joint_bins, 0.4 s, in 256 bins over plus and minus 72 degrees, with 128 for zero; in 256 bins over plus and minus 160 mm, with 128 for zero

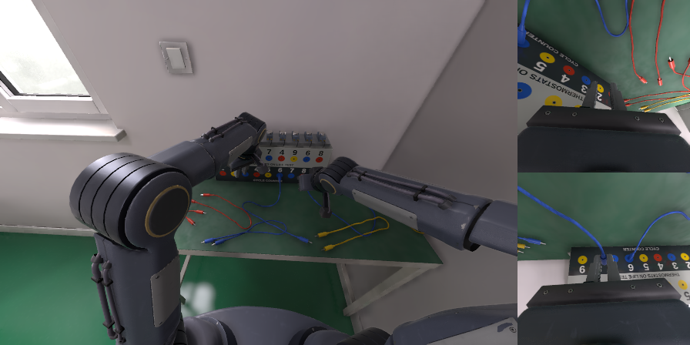R joints -19 8 1 112 -44 34 37, 497 -139 895, 62 10 -78, -14 99 1, 11. L joints -52 35 -37 78 -17 69 61, 533 104 912, 28 22 -94, -61 79 0, 22. Torso joints 313. Base. Camera 56 5 1335, 75 5 -66, 6 -100 0

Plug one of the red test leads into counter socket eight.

121 146 129 109 125 142 144 1 125 135 110 129 126 137 170 52 128 128 128 128
